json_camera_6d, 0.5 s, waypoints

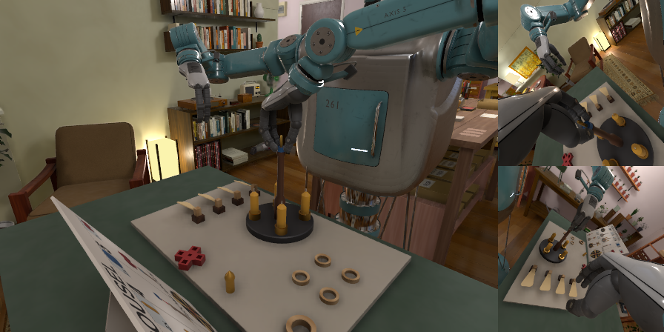R -124 -134 784, 2 93 36, 30 33 -89, 35, tips 15 22 124, 21 72 125, 4 72 125. L 65 -45 616, 1 93 35, 77 22 -60, 11, tips 16 -30 125, 24 -58 125, 6 -54 125. Base. Camera 382, -2 -93 -36
{"right": {"position": [-0.124, -0.134, 0.784], "rotation": [0.953, -0.122, 0.277, 0.302, 0.334, -0.893], "gripper": 0.035, "thumb": [0.015, 0.022, 0.124], "index": [0.021, 0.072, 0.125], "middle": [0.004, 0.072, 0.125]}, "left": {"position": [0.065, -0.045, 0.616], "rotation": [0.642, -0.279, 0.714, 0.767, 0.219, -0.604], "gripper": 0.011, "thumb": [0.016, -0.030, 0.125], "index": [0.024, -0.058, 0.125], "middle": [0.006, -0.054, 0.125]}, "base": [0.000, 0.000, 0.000]}

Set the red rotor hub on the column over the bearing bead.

{"right": {"position": [-0.124, -0.135, 0.784], "rotation": [0.953, -0.120, 0.279, 0.303, 0.337, -0.892], "gripper": 0.035, "thumb": [0.015, 0.021, 0.125], "index": [0.021, 0.072, 0.126], "middle": [0.004, 0.072, 0.125]}, "left": {"position": [0.059, -0.075, 0.600], "rotation": [0.638, -0.286, 0.715, 0.770, 0.219, -0.599], "gripper": 0.049, "thumb": [0.016, -0.011, 0.124], "index": [0.024, -0.079, 0.125], "middle": [0.006, -0.079, 0.125]}, "base": [0.000, 0.000, 0.000]}
